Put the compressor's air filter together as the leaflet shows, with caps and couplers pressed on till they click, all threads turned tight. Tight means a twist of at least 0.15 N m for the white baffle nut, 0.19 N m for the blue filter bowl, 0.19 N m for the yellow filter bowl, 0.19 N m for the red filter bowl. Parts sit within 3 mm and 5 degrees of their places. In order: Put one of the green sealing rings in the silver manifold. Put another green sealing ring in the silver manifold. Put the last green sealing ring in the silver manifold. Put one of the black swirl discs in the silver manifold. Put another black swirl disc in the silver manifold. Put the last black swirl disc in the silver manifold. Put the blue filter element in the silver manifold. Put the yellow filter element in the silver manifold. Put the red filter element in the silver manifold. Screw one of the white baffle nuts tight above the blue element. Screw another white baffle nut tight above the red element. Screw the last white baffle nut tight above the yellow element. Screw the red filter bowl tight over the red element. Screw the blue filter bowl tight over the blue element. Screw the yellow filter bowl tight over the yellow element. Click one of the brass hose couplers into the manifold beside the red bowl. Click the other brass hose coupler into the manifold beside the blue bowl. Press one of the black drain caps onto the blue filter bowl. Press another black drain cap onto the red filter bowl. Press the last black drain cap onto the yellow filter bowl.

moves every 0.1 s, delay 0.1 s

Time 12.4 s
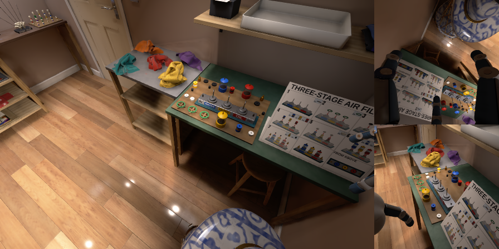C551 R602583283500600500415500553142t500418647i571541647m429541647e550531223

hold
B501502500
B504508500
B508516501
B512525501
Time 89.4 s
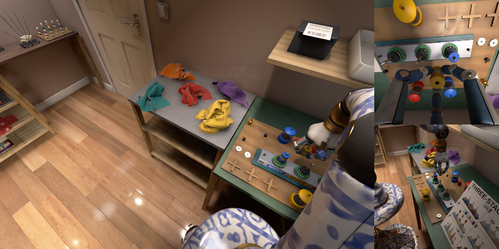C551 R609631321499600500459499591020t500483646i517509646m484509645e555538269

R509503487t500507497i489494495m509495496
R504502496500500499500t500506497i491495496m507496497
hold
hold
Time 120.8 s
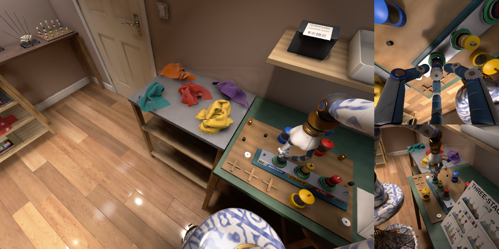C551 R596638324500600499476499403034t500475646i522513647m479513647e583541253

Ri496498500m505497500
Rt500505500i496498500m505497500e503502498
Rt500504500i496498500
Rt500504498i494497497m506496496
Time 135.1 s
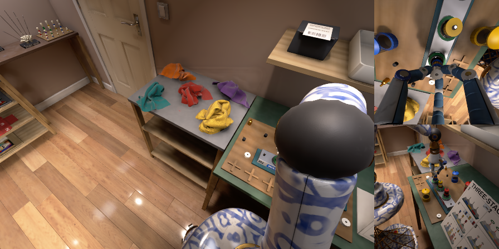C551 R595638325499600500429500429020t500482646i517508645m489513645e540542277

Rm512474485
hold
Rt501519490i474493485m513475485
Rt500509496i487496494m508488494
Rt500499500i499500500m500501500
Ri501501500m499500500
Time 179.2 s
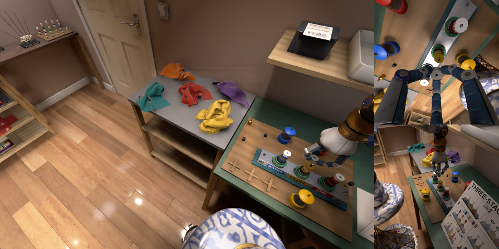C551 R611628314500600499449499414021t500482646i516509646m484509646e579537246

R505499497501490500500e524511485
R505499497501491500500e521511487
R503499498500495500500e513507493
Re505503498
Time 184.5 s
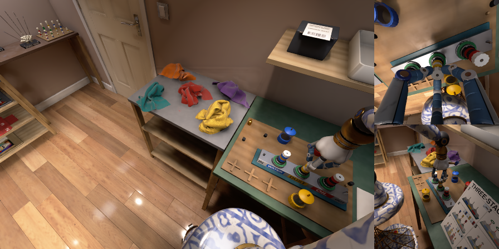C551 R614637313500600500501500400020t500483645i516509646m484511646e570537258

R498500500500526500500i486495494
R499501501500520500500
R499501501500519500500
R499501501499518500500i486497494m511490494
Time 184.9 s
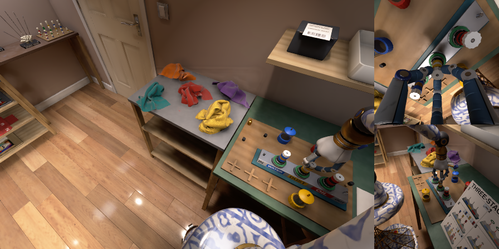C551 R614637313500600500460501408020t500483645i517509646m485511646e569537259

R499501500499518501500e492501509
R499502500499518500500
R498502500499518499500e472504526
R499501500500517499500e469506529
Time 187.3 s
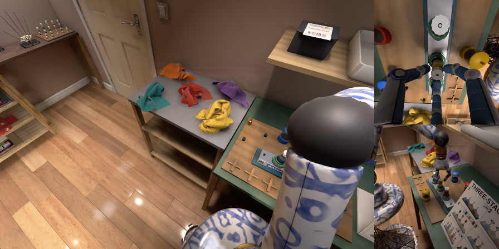C551 R614637313500600500415500447032t500476646i521513646m479512646e546544281

R500500499500445500500t500499500
R500500499500443500500
R500499500500443500500
R500499501500443500500
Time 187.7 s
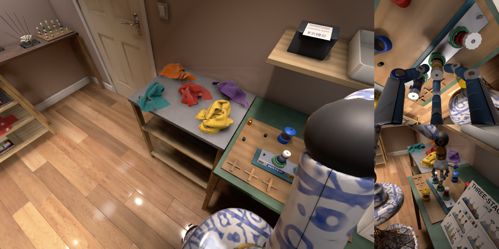C551 R614638313500600500477500403034t500475646i522513647m478512646e550541277

R500500500500443500500
R500500500500443501500
R500500500500444501500
R500500500500444500500
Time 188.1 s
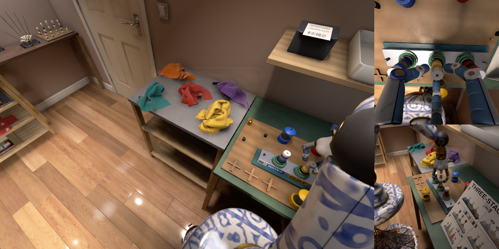C551 R614637313500600500560500420034t500475646i522513647m478512646e555539271

R500500499500443500500
R500500500500443500500
R500500500500444501500
R500500500500443501500
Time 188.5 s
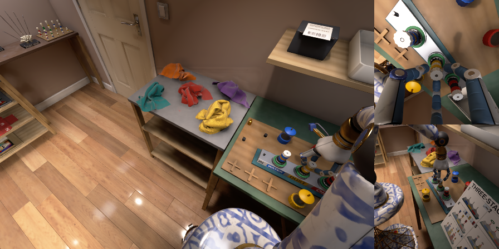C551 R614637313501600500600499493034t500475646i522513647m478512646e559538268

R501500500500443500500
R500500500500444500500
R500500499500443500500
R500500499500443500500
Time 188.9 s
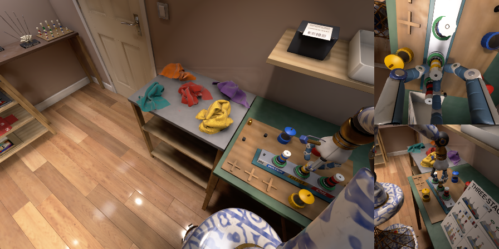C551 R614637313500600500570500572034t500475646i522513647m478512646e562537265

R500500500500443500500
R500500500500444501500
R501500500500443500500e503500499
R500500500500443500500
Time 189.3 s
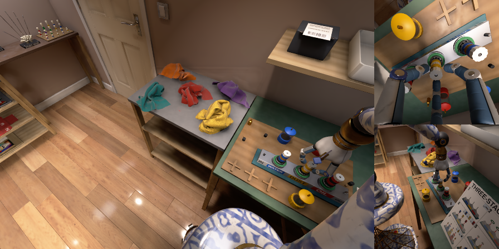C551 R614638313500600500490500600034t500475646i522513647m478512646e564537263

R500500500500443500500
R501500500500443500500
R500500500500443500500
R499500500500443500500
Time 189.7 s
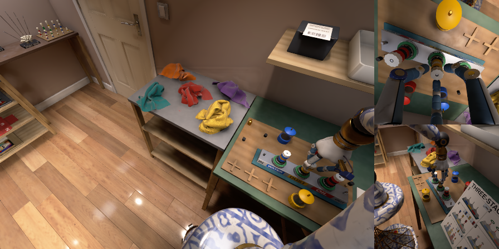C551 R614638313500600500418500557034t500475646i522513647m478512646e566537262

R500500499501443500500
R501500499501444500500
R501500500500448500500
R500500500500451500500
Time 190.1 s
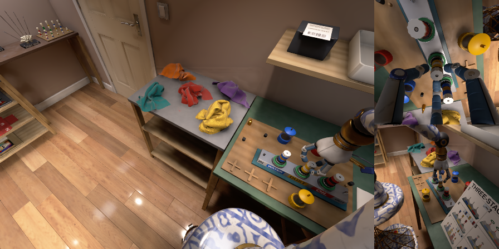C551 R615638313500600500403500475034t500475646i522513647m478512646e568537260

R499501500501461501500e513501489
R499500499501474501500e525503479
R501499499501481500500e530505474
R500499500501482500500e532508474
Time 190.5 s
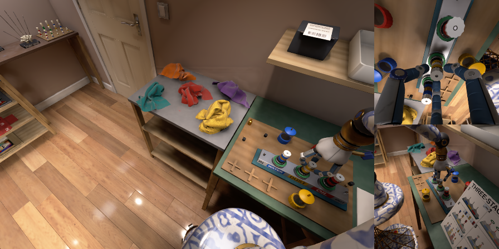C551 R614638313500600500433499426034t500475646i522513647m478512646e574537255

R499499501501482500500e533511476
R500498501501483500500e533513476
R500498501501486500500t500504500i495497499m503498500e529514480
R500499501501492501500m504498500
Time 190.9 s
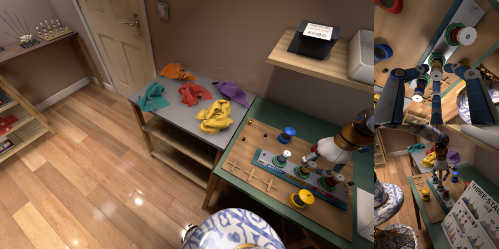C551 R615638313501600499456500410034t500475646i522513647m478512646e588541244

Rt500504500
R499500500500500500500t500504500i496498500m504498500
Rt500501500i499499500m501499500
Rt500506497i491495496m509495496
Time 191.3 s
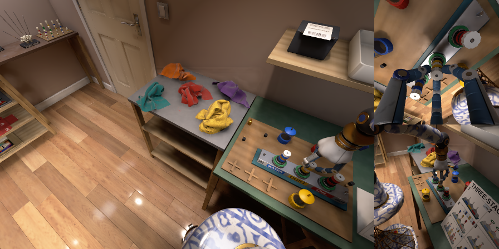C551 R615638313500600500462500407025t500479646i518510646m482511646e592544242

Rt500513493i482490489m518490489
Rt500516491i478488486m522488486
R500499500500509500500m521488487e503502499
R499498501500531501500e499499501
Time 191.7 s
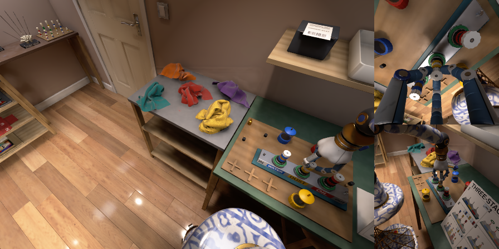C551 R615638313500600500460500408020t500483645i516508645m484510645e592544242

R499498501499549501500t500515493i478490487m521487487
R499499501499556500500t500516492i476489485m523486485
R499499501499557500500
R499498501499557501500
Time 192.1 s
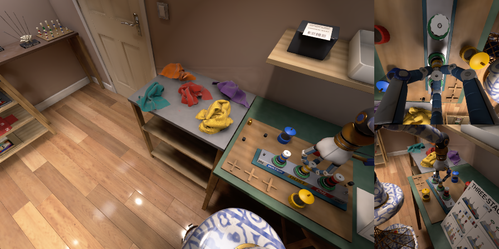C551 R615638313500600500409500458019t500483645i516507645m484510645e589542244

R499498501499557501500
R499499502500557500500
R499499502499557500500
R500498502499557500500
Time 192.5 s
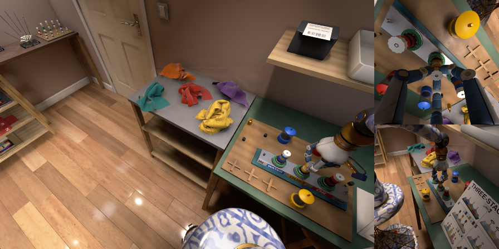C551 R614638313500600500409500542019t500483645i516507645m485509645e582539248

R500499502499557500500i475491485m522486485
R500499502500557500500
R500498502500557500500
R500498501500557501500
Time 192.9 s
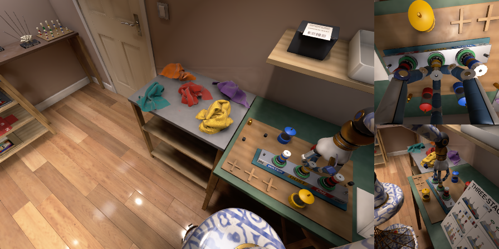C551 R614638313500600500473500596019t500482645i516507645m485509645e578538252

R500499501500557501500
R500499501499557500500e496499503
R500499501499557500500
R500499501500557500500
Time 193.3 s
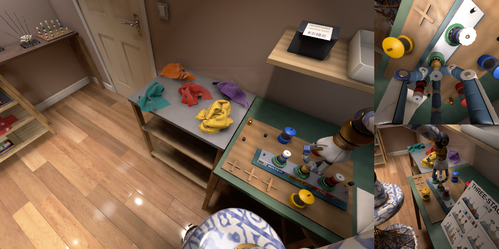C551 R614638313500600500556500583019t500482645i515508645m484509645e575537254

R500498501500557500500
R500499500500557500500
R499499500500556500500
R499499500500557500500
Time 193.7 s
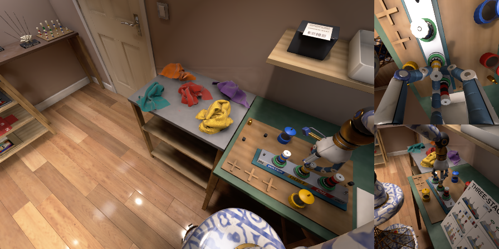C551 R614638313500600500599500511019t500483645i515508645m483509645e573537256

R499499500500557501500
R499499500500557501500
R499499500499557500500
R498499500499556500500e497500501
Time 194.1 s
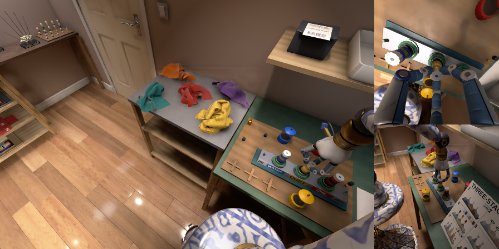C551 R614638313500600500573500431019t500483645i515509645m483509645e570537258

R498499500500557500500
R498499500500557500500
R498499500499556500500
R498499500499554500500
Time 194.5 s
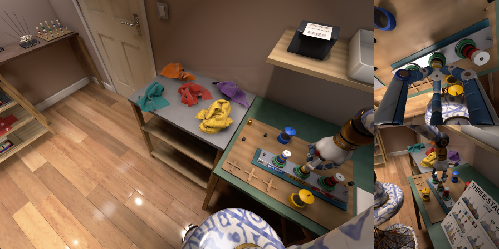C551 R614638313500600500495500400019t500483645i515508645m484510645e569537259

R498499500499549500500e492500507
R498500500500536500500e482501516
R498500500500524500500e473503524
R498499501499518499500e470506528
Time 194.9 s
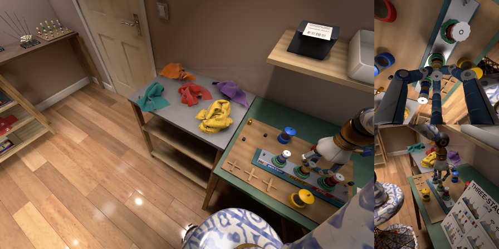C551 R614638313500600500436500423019t500483645i515508645m484509645e564537263

R498499501499517499500e470509529
R499499501500517499500e471511530
R499499501500517500500e472514531
R499498501500512500500e480512523
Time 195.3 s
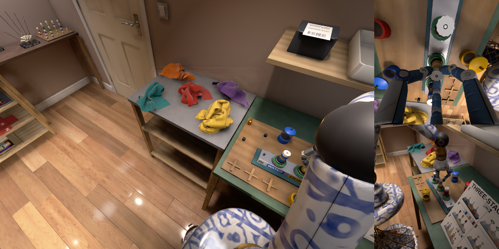C551 R614638313500600500418500443019t500483645i515508645m484509645e552540275

Ri475491485
hold
hold
Rt500510495i483494491m516490491
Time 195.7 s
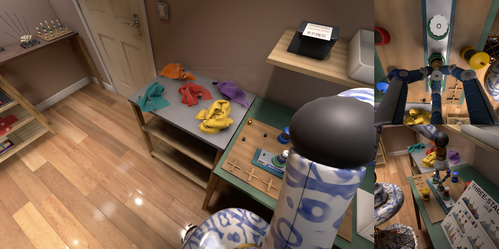C551 R614638313500600500414500449019t500483645i515509645m484509645e547544281

Rt500502499i496498498m504497498
Rt500499500i501500500m499500500
Rt500499500i501500500m499501500
Rt500499500i500501500m498501500
Rt500498500i500501499m498501500
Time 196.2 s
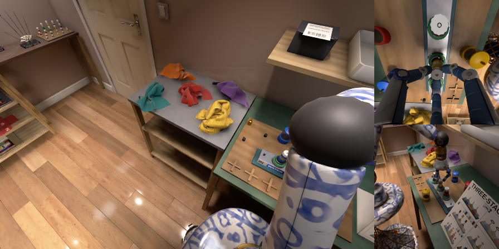C551 R614638313500600501414500449025t500481645i519510646m482510646e547544281

Ri500501499
Ri500501499
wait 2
R500500500499493500500e498502502
R500500500499472500500e500500500
R500500500500452500500t500499500i501501500m499501500
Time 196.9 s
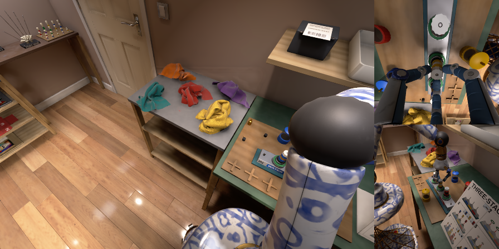C551 R614638313500600500416500445027t500479645i519511645m481511646e547544281

R500500499500444500500t500498500i502501500
R500499500500443500500t500497501i502501501m498501501
R500499501500443500500t500497501i502501501
R500500500500443501500
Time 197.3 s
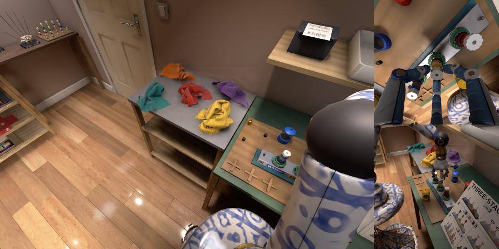C551 R614638313500600500480500402030t500477645i520512646m480512646e551541276

R500500500500443501500
R500499500500443500500t500499500m499500500
R500500500500444500500
R500500500500444500500
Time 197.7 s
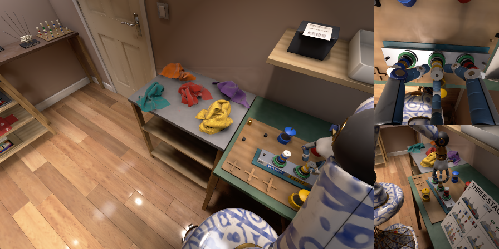C551 R614638313500600500562500421033t500475646i521512646m479512647e556539271

R500500500500443501500
R500500500500443501500
R501500500500443500500
R500500500500443500500
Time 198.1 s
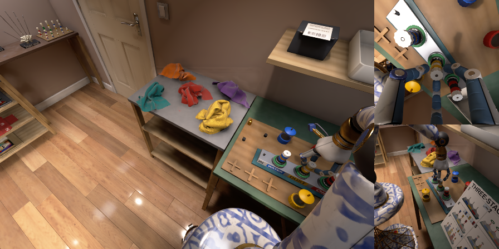C551 R614638313500600500600500496034t500475646i521512646m478512647e559538268

R500500499500443501500
R500500499500443501500
R500500500500443500500
R500500500500444500500
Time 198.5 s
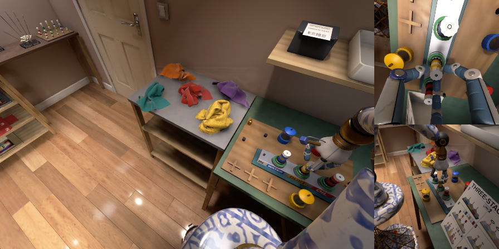C551 R614638313500600500568500574034t500475646i521512646m478512647e562537265

R500500500500444500500
R500500500500443500500e502500498
R500500500500443500500
R500500500500444501500
